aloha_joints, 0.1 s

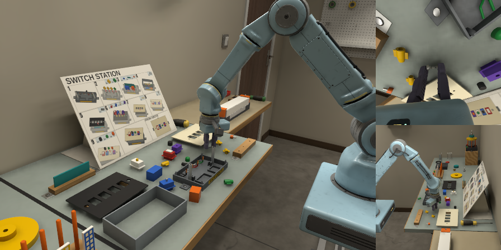R joints -16 39 -10 109 2 39 18, 544 79 27, 0 0 -100, 49 87 0, 21. Torso joints 525. Camera 125 903 437, 49 -80 -34, -84 -54 5
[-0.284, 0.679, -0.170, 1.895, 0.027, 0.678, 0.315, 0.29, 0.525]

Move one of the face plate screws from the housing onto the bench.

[-0.282, 0.689, -0.166, 1.896, 0.032, 0.665, 0.316, 0.21, 0.525]
